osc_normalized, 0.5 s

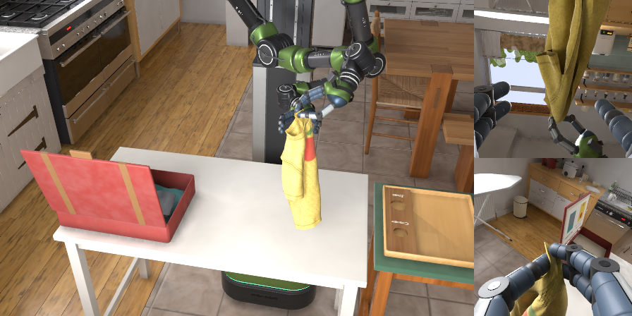R 587 155 531, 40 -82 -41, -77 -55 34, 0, tips 0 -7 145, 12 5 147, -12 7 147. L 411 133 371, 100 1 0, -1 100 0, 94, tips 0 56 145, 12 -55 146, -12 -54 146. Base. Camera 1862 276 1232, -81 -20 -56, -23 97 -1

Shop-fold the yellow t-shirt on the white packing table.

[0.000, 0.000, 0.000, 0.000, 0.000, 0.000, 1.00, 0.000, 0.000, 0.000, 0.000, 0.000, 0.000, 0.000, 0.000, 0.000, 0.168, -0.034, 0.188, 0.005, -0.027, 0.367, -0.01, 0.000, -0.069, -0.003, 0.000, 0.061, 0.000, 0.000, 0.061, 0.000, 0.000, 0.000, 0.000]
